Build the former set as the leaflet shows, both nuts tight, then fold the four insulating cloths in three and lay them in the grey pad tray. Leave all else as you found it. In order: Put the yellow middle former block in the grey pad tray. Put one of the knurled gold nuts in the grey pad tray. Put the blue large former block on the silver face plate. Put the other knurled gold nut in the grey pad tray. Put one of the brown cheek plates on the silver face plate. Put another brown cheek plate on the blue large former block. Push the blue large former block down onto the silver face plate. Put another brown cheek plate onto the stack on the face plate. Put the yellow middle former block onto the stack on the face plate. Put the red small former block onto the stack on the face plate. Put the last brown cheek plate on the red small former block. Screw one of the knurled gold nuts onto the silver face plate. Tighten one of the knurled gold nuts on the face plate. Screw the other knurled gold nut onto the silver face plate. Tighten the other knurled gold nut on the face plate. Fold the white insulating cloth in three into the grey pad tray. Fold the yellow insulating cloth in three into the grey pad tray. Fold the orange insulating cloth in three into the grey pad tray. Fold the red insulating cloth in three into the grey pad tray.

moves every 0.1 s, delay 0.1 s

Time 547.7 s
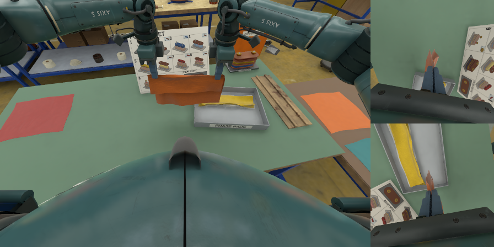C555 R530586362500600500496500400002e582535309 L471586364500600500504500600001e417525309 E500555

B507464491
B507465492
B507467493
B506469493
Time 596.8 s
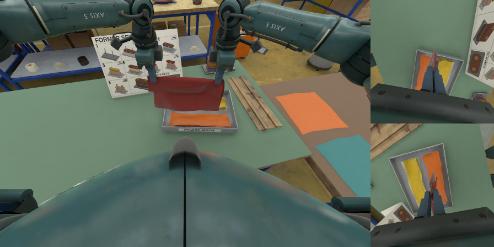C555 R530586356500600500496500400007e586535307 L470587358500600500504500600002e414523307 E500555

B505479493
B505482494
B504486495
B503489497
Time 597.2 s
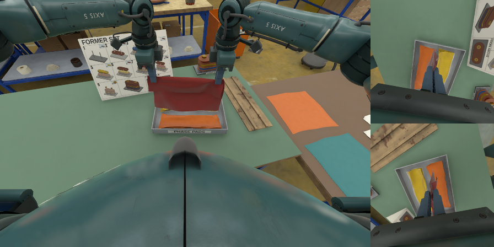C555 R530586356500600500496500400007e587535307 L470587359500600500504500600002e415523308 E500555

B502492498
B501495498
hold
hold
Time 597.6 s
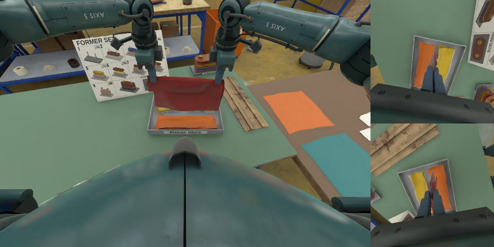C555 R530586356500600500496500400007e587535307 L470587359500600500504500600002e415523308 E500555

hold
hold
hold
hold
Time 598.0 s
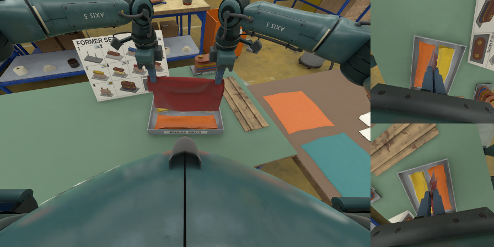C555 R530586356500600500496500400007e588535307 L470587359500600500504500600002e416523308 E500555

hold
hold
hold
hold
R500502503 L499502502
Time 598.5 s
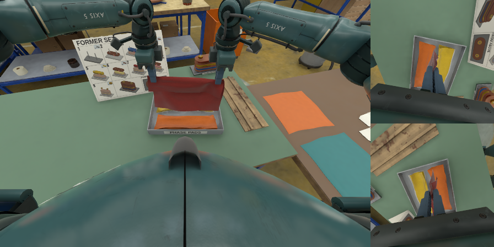C555 R530586356500600500496500400007e588535307 L470587359500600500504500600002e415523308 E500555

R500505506500499500500 L499505505500499500500
R499508509 L499508507
R499509511500499500500 L498510509500499500500
R499509512500498500500 L498510510500498500500
